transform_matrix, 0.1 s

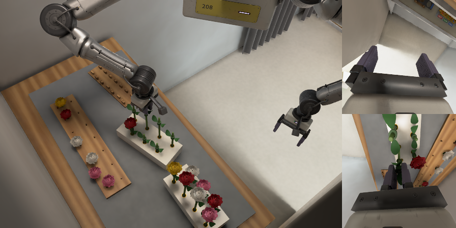R 324 -230 1054, 0 0 -100, 91 -41 0, 15. L 253 338 956, 31 -14 -94, -42 -91 0, 94. Base. Camera 1001 1 2131, -53 -10 -84, -22 98 2
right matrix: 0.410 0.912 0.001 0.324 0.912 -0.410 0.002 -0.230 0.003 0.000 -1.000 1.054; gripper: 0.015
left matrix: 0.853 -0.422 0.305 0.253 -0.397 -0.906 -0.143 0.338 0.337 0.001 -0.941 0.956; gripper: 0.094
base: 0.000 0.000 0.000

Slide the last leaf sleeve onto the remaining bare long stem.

right matrix: 0.410 0.912 0.002 0.323 0.912 -0.410 0.002 -0.230 0.003 0.001 -1.000 1.033; gripper: 0.010
